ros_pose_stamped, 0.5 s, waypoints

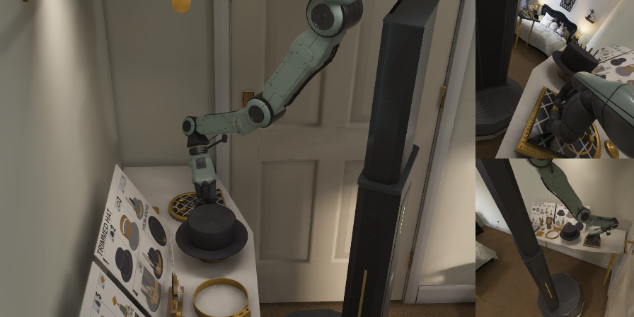R 459 -19 33, -15 1 -99, -50 86 9, 0, tips 22 42 128, 25 68 130, 8 54 76, -13 52 68. Base. Camera -351 1535 1307, 35 -77 -53, -91 -42 0
pose: {position: {x: 0.4591, y: -0.0185, z: 0.0327}, orientation: {x: 0.263, y: -0.962, z: -0.025, w: 0.071}}
gripper: {position: 0.0003}
thumb: {thumb_x: 0.0224, thumb_y: 0.0417, thumb_z: 0.1282}
index: {index_x: 0.0250, index_y: 0.0677, index_z: 0.1305}
middle: {middle_x: 0.0083, middle_y: 0.0543, middle_z: 0.0757}
ring: {ring_x: -0.0134, ring_y: 0.0516, ring_z: 0.0677}
base: {forward: 0.0000, left: 0.0000, turn_left: 0.000}

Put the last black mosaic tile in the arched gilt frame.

pose: {position: {x: 0.4630, y: -0.0173, z: 0.0208}, orientation: {x: 0.262, y: -0.962, z: -0.026, w: 0.070}}
gripper: {position: 0.0000}
thumb: {thumb_x: 0.0244, thumb_y: 0.0496, thumb_z: 0.1252}
index: {index_x: 0.0260, index_y: 0.0605, index_z: 0.1261}
middle: {middle_x: 0.0084, middle_y: 0.0539, middle_z: 0.0759}
ring: {ring_x: -0.0134, ring_y: 0.0507, ring_z: 0.0682}
base: {forward: 0.0003, left: 0.0000, turn_left: 0.001}
